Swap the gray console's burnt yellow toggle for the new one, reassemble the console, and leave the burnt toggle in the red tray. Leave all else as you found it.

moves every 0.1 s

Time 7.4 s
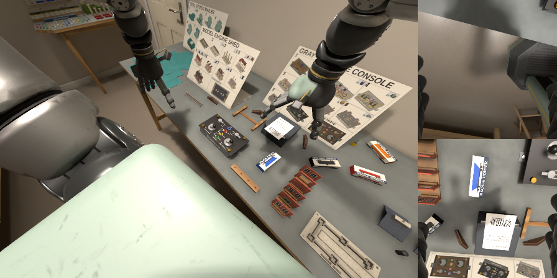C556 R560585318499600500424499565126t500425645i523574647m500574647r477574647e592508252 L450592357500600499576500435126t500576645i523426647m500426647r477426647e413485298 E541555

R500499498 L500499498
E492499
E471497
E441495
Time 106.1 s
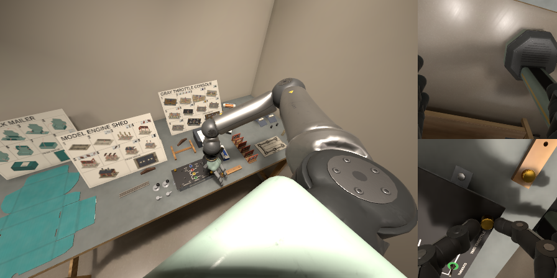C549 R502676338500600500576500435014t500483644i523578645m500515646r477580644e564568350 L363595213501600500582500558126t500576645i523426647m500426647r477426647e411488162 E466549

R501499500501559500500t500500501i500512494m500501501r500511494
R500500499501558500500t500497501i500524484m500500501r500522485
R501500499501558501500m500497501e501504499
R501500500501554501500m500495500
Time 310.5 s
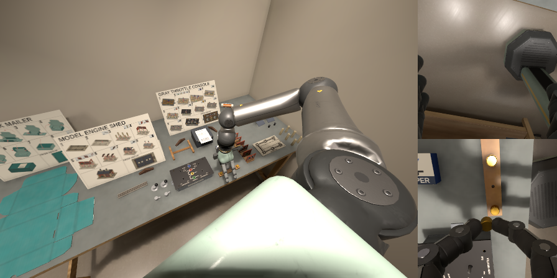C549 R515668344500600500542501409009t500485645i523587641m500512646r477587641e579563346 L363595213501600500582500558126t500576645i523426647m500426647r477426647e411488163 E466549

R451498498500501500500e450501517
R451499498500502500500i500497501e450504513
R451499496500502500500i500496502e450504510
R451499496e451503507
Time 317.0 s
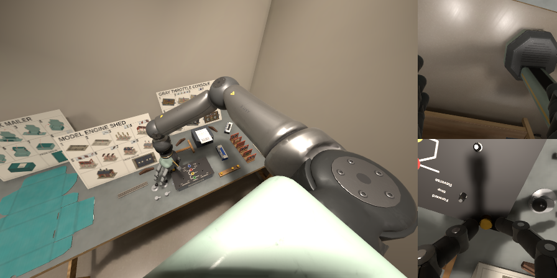C549 R450675341500600500445500417017t500481645i523597633m500516646r477597633e512563346 L363595213501600500582500558126t500576645i523426647m500426647r477426647e412488162 E466549

R501498501500447499500
R502499500499467499500t500505500m500495500
R502499500500492500500t500505500m500500499
R502500500500522501500t500501500m500498499
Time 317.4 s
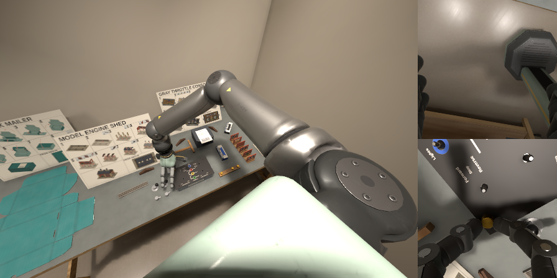C549 R450675341501600500492500400010t500486645i523602629m500514647r477603629e510559345 L363595213501600500582500558126t500576645i523426647m500426647r477426647e412488162 E466549

R502500499500546501500t500503498i500499501m500492497r500498502e504512502
R502500499500557501500t500506497i500496503m500487495r500494505
R501500499500557501500t500509496i500494505m500485494
R501500498500557500500i500494505m500487495r500494505
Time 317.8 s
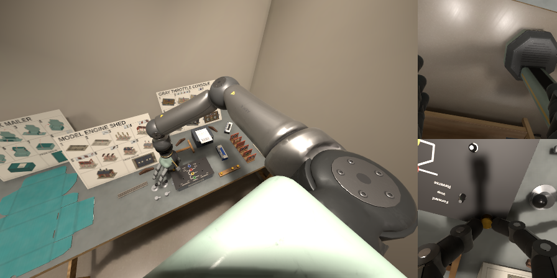C549 R450675341500600500424500435008t500486645i523599632m500512646r477598633e513565346 L363595213501600500582500558126t500576645i523426647m500426647r477426647e412488162 E466549

R502500498500558500500i500494505r500494505e505515500
R501500498501556501500i500493505r500494505
R501500497501557501500i500493504r500493505
R501500497500557501500i500493504r500493504e502515498
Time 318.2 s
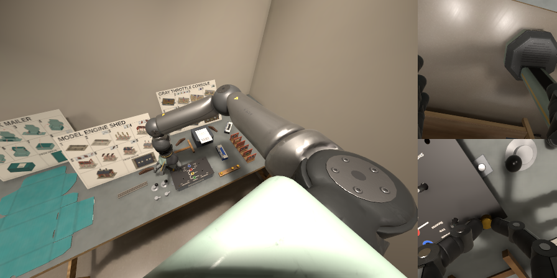C549 R450674341500600501401500517008t500486645i523591637m500511646r477592638e515571346 L363595213501600500582500558126t500576645i523426647m500426647r477426647e412488162 E466549

R500500497500557501500i500493504r500496503
R500501497500557501500i500494503m500488495r500495503
R500500497500552501500t500506498i500497502m500491497e501513498
R499500497500533501500t500502499i500501499m500497499r500498501
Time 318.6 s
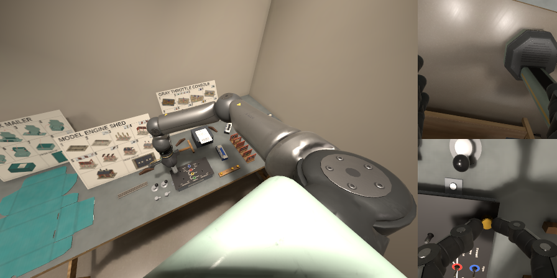C549 R450675342501600500440500580008t500486645i523585641m500512646r477587641e517578345 L363595213501600500582500558126t500576645i523426647m500426647r477426647e412488162 E466549

R499500497500507501500t500499500i500504498m500499500r500502498
R499500498500477500500m500500499
R499500499500453500500t500498500m500500499
R500499499499444500500t500498500m500500499e494486501
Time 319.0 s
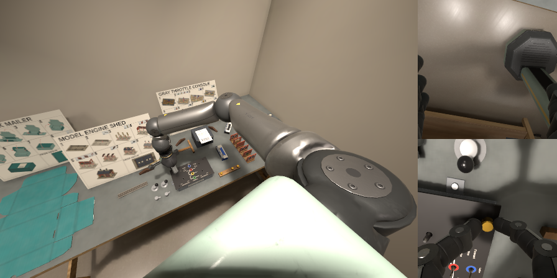C549 R450675341500600500427500568011t500485645i523588639m500514646r477587640e517576346 L363595213501600500582500558126t500576645i523426647m500426647r477426647e412488162 E466549

R502499500499444500500t500497500m500502500
R502499501500443500500t500497500
R502499501500443500500e491485500
R501499500500442499500t500499500
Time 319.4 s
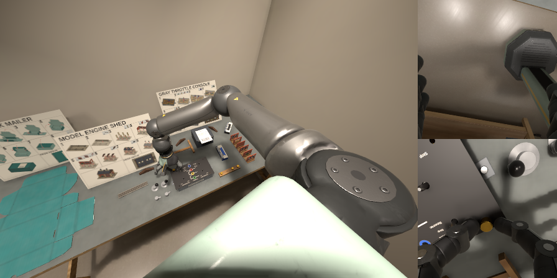C549 R450675341500600500401500488016t500482645i523588639m500515646r477588640e515570346 L363595213501600500582500558126t500576645i523426647m500426647r477426647e412488162 E466549

R501499500500443499500i500506496m500501500r500506496
R501499499499443499500i500509494r500509494
R501498500499444500500t500502500i500514490m500499500r500514490e492483498
R502499500500443500500t500505500m500495500
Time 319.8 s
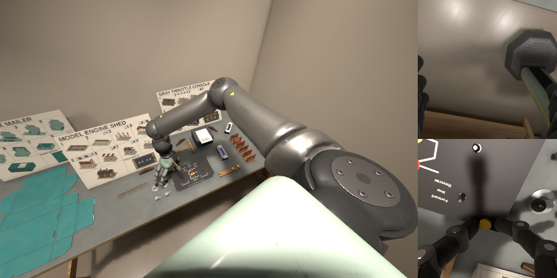C549 R450675341500600500445500417017t500482645i523597634m500516646r477596634e512563346 L363595213501600500582500558126t500576645i523426647m500426647r477426647e412488162 E466549

R502499501500447500500i500506495
R502499500500467499500t500505500m500495500r500502498
R501499500500492500500t500501500m500499500
R502500500500522501500t500503499i500499501m500494498
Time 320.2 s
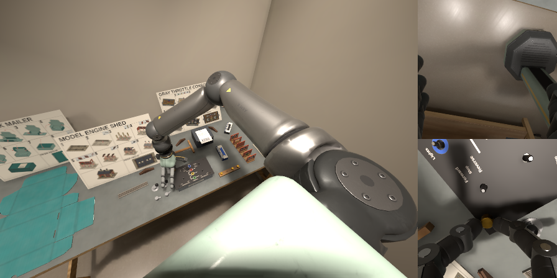C549 R450675341500600500491500400011t500485645i523602629m500513647r477601631e510559345 L363596213501600500582500558126t500576645i523426647m500426647r477426647e412488162 E466549

R502500499500547501500t500506497i500496504m500489495r500498502e506512502
R502500499500557501500t500508496i500494505m500486494r500495504
R502500499500557500500i500494505r500493506
R501500498500556500500t500509497i500494505r500493506
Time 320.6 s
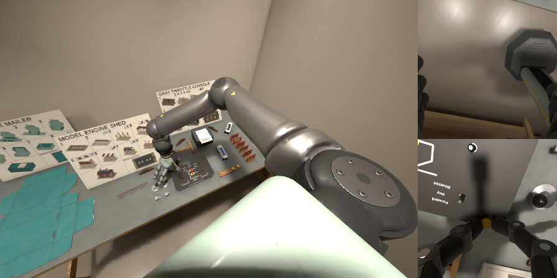C549 R450675341500600500423500436008t500486644i523597634m500512646r477596635e513565346 L363595213501600500582500558126t500576645i523426647m500426647r477426647e412488162 E466549

R501500498500556501500i500494505r500493505e504514500
R501500497500556501500i500493505
R501500497500557501500
R501500497500557501500
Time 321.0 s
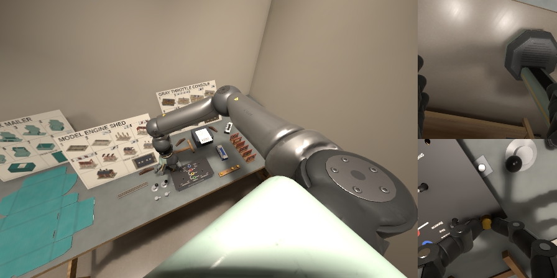C549 R450675341500600500400500506008t500486645i523591639m500511646r477587641e516572346 L363595213501600500582500558126t500576645i523426647m500426647r477426647e412488162 E466549

R500500497500557501500i500496503e501514498
R500500497500557501500i500495503
R499500497501553501500
R500500497500533500500i500499500
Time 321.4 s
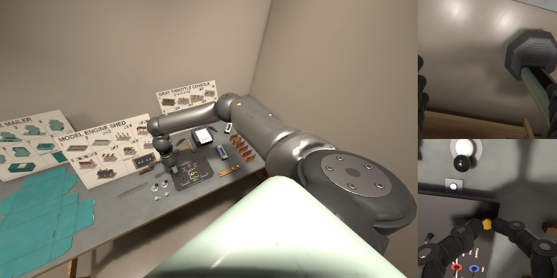C549 R450675342500600500447500585008t500487645i523585642m500512646r477586642e517578345 L363595213501600500582500558126t500576645i523426647m500426647r477426647e412488162 E466549

R499500497500511500500i500499500
Ri500498501
R499500498500500501500i500496502
hold
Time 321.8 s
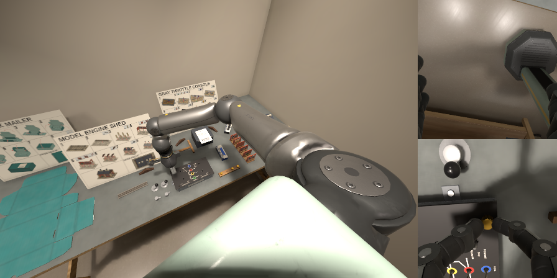C549 R450675342501600500456500590008t500487645i523583643m500512647r477586642e517579345 L363595213501600500582500558126t500576645i523426647m500426647r477426647e412488162 E466549

Rt500505498m500490496r500502499
R500500498t500502499i500501500m500496499r500501500
R500500498500495500500t500499500i500502499m500501500
R500500498499475500500e497491501
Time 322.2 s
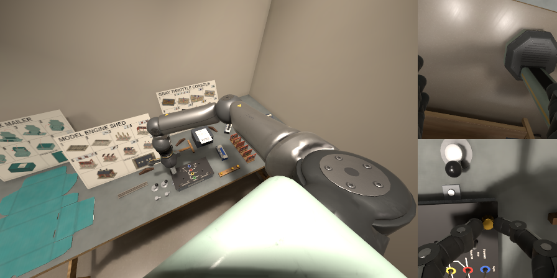C549 R451675341501600500454500589010t500486645i523583643m500514647r477586642e518579345 L363595213501600500582500558126t500576645i523426647m500426647r477426647e411488162 E466549

R500500499499454500500t500499500
R500500500500444500500t500498500m500500499
R501499500500443500500t500497500i500502499m500502500r500502499
R501499500499443500500t500497500e492486500
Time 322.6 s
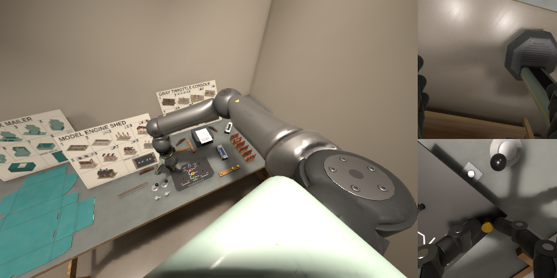C549 R450675341500600500405500532013t500484645i523584643m500515647r477585642e516573346 L363595213501600500582500558126t500576645i523426647m500426647r477426647e412488162 E466549

R501499501500443499500m500502500
R502499501500443499500
R502499500499443499500e493485499
R501498500499443500500i500507496r500506496
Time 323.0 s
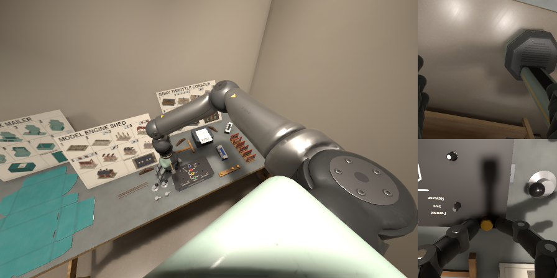C549 R450676341501600500415500448017t500482645i523585642m500516647r477587641e513567346 L363595213501600500582500558126t500576645i523426647m500426647r477426647e412488162 E466549

R501499500500443500500t500502500i500518487m500498500r500516488
R501499500500443500500t500505500m500495500e491483497
R501499500500447499500
R501499500500467499500t500505500m500495500
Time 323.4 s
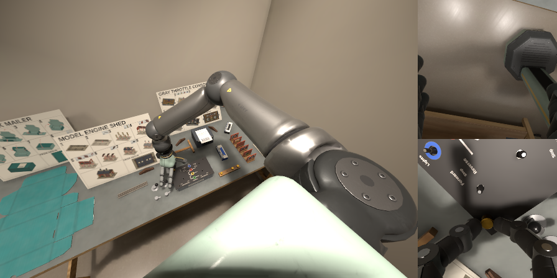C549 R450675341500600500489500401011t500485645i523602630m500514647r477600632e510559345 L363595213501600500582500558126t500576645i523426647m500426647r477426647e412488162 E466549

R502499500500492500500t500501500m500499500
R502499500500522501500t500503498i500499500m500494497r500502498
R502500499500546501500t500506497i500497503m500489495r500499501
R502500499500557501500t500508496i500494505m500486494r500495504e506517502
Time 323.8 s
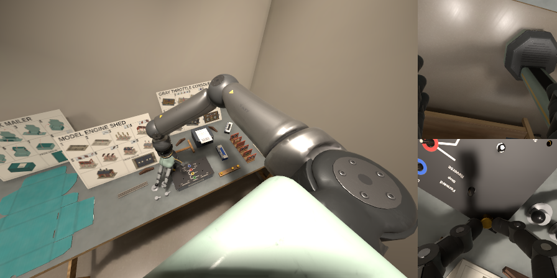C549 R450675341500600500448500414009t500486645i523601631m500512646r477600632e511562346 L363595213501600500582500558126t500576645i523426647m500426647r477426647e412488162 E466549

R502500499500558501500i500494505m500488495r500493506
R502500498500557501500t500508497i500494505r500492506
R502500498500556501500i500494505r500494505e503515500
R502500498500556500500i500493505r500494504
